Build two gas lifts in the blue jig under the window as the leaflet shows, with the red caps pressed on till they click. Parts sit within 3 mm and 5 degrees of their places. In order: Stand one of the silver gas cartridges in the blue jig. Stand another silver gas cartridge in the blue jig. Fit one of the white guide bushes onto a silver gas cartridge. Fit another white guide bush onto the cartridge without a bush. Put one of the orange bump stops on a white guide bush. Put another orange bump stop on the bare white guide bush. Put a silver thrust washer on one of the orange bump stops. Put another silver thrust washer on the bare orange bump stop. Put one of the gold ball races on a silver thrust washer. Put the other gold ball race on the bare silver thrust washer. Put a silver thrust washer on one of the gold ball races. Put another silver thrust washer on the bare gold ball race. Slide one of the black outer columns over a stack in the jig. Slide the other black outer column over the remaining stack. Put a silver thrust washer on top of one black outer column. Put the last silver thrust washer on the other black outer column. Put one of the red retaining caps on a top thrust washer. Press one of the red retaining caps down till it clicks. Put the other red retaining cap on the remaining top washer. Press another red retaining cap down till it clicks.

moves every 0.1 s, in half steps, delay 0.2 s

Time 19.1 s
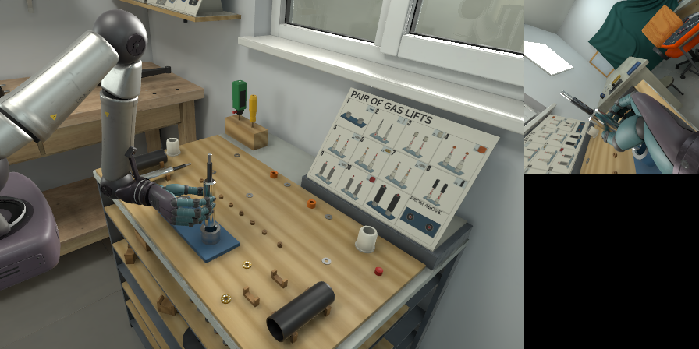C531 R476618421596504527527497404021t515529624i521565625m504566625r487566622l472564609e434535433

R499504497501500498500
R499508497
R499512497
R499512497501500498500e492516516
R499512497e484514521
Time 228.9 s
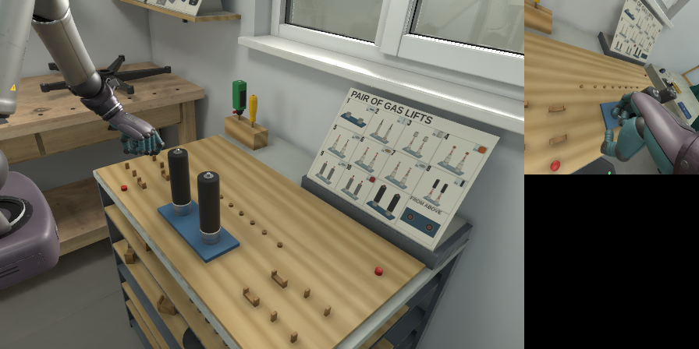C531 R424621466500600500600500495015t517526607i517568608m506543574r490540566l479540559e410500407

R416594527500526500500
R427586525500522500500
R446570518
R466556512
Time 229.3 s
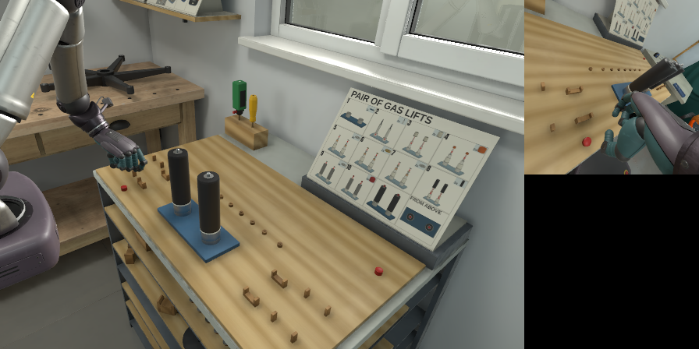C531 R410636471500600500598500479015t517526607i517568608m506543574r490540566l479540559e410513427

R482536505
hold
hold
hold
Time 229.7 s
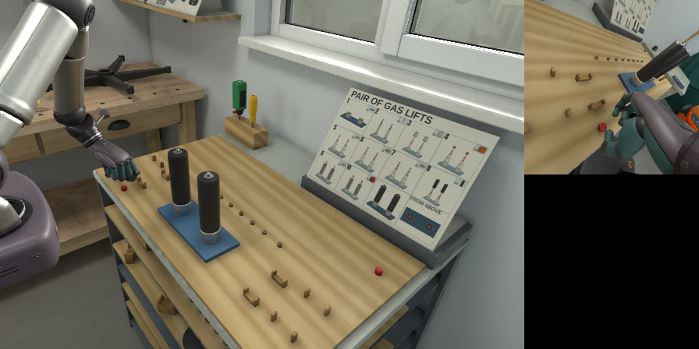C531 R404645473500600500597500475015t517526607i517568608m506543574r490540566l479540559e408522438

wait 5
R501518498
R501536498502502501500
R501546498
R501542498
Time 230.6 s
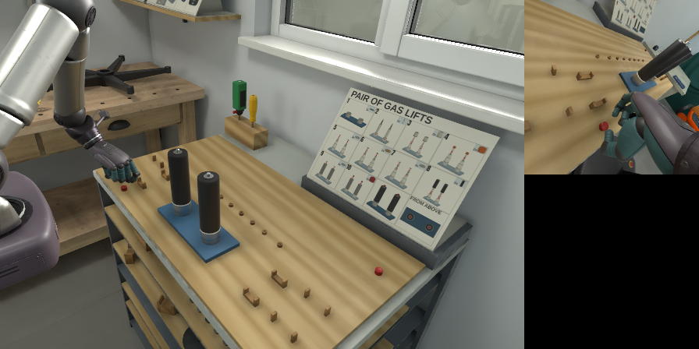C531 R404648474500600500597500475015t517526607i517568608m506543574r490540566l479540559e408524440

R499528497
hold
hold
Rt500505500i500495500
